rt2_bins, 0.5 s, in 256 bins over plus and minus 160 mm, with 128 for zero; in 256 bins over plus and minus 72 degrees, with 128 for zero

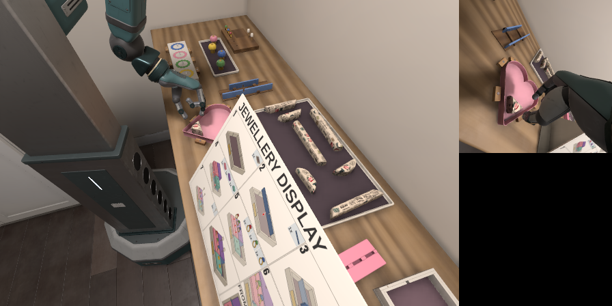R -38 -339 942, -34 -9 -94, 15 -99 4, 20, tips 15 22 125, 15 71 126, 6 44 74. Base. Camera -535 -429 1396, 60 -2 -80, -6 -100 -2

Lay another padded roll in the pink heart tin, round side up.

0 127 128 128 128 128 128 230 128 134 127 128 122 127 128 128 125 189 123 109
